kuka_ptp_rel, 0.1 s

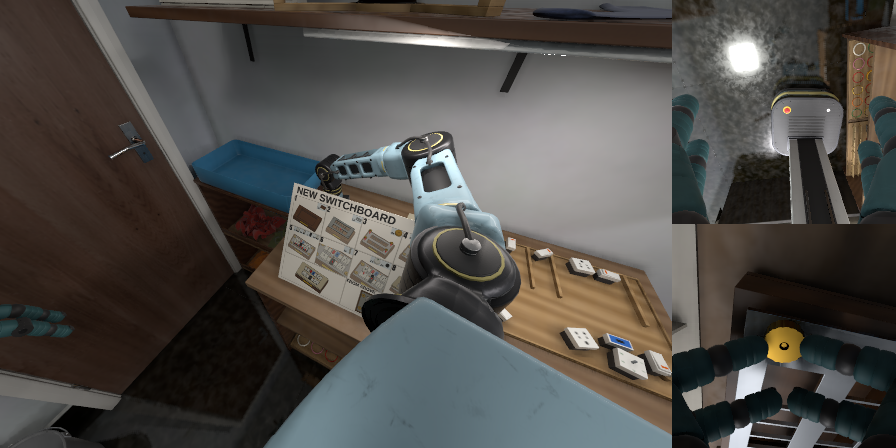R joints 88 73 -115 73 -84 68 -113, 433 -535 41, -8 -3 -100, 39 -92 0, 17, tips 18 -16 108, 19 17 108, -19 10 104, -19 -9 104. L joints 118 30 -115 84 -65 83 -42, 523 142 271, 0 0 -100, 0 -100 0, 112, tips 19 66 131, 19 -66 131, -19 -66 131, -19 66 131. Torso joints 702. Base. Head -54 46. Camera 101 -67 623, 40 -57 -72, -81 -58 0

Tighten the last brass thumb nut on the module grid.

R: PTP_REL {A1 -0.33, A2 0.25, A3 0.55, A4 0.18, A5 0.99, A6 -0.12, A7 11.21}
R: GRIP(2.2)
R: SET_thumb({thumb_x 0.0, thumb_y -1.6, thumb_z 1.5})
R: SET_index({index_x 0.0, index_y 1.0, index_z 0.8})
R: SET_middle({middle_x 0.0, middle_y 1.3, middle_z 0.7})
R: SET_ring({ring_x 0.0, ring_y -1.3, ring_z 0.5})
